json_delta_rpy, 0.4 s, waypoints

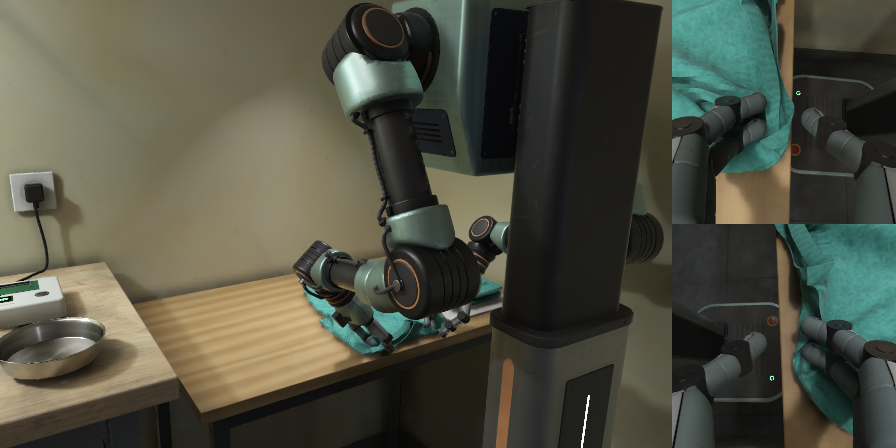R 233 -66 29, -5 63 -78, 100 4 -4, 27, tips 0 -22 145, 12 21 147, -12 22 147. L 230 82 29, -1 -62 -79, -100 -3 4, 27, tips 0 22 146, 12 -21 147, -12 -21 147. Base. Camera -584 654 520, 84 -48 -24, -49 -87 1

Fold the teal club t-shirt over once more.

{"right": {"position": {"x": -5.7, "y": -0.3, "z": 20.4}, "rotation": {"roll": 0.0, "pitch": 0.2, "yaw": 0.0}, "thumb": {"thumb_x": 0.0, "thumb_y": -0.4, "thumb_z": -0.3}, "index": {"index_x": 0.0, "index_y": -0.1, "index_z": 0.1}, "middle": {"middle_x": 0.0, "middle_y": -1.0, "middle_z": 0.0}}, "left": {"position": {"x": -4.8, "y": 0.3, "z": 20.4}, "rotation": {"roll": 0.1, "pitch": -1.2, "yaw": -0.1}, "thumb": {"thumb_x": 0.0, "thumb_y": 0.8, "thumb_z": -0.8}, "index": {"index_x": 0.0, "index_y": 0.1, "index_z": 0.1}, "middle": {"middle_x": 0.0, "middle_y": 0.2, "middle_z": 0.0}}, "base": {"forward": -0.1, "left": 0.5, "turn_left": 0.0}}
